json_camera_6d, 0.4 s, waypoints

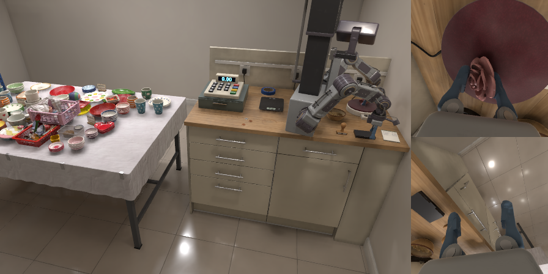R 887 -19 1575, 0 85 52, -45 47 -76, 72. L 1098 -247 2054, 5 64 77, -39 72 -57, 33. Base. Camera 1084, 0 -85 -52
{"right": {"position": [0.887, -0.019, 1.575], "rotation": [0.893, 0.233, -0.385, -0.450, 0.470, -0.760], "gripper": 0.072}, "left": {"position": [1.098, -0.247, 2.054], "rotation": [0.920, 0.269, -0.285, -0.388, 0.721, -0.575], "gripper": 0.033}, "base": [0.000, 0.000, 0.000]}

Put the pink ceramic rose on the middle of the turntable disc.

{"right": {"position": [0.887, -0.019, 1.575], "rotation": [0.893, 0.233, -0.385, -0.450, 0.470, -0.760], "gripper": 0.072}, "left": {"position": [1.099, -0.247, 2.054], "rotation": [0.920, 0.268, -0.285, -0.388, 0.720, -0.575], "gripper": 0.049}, "base": [0.000, 0.000, 0.000]}
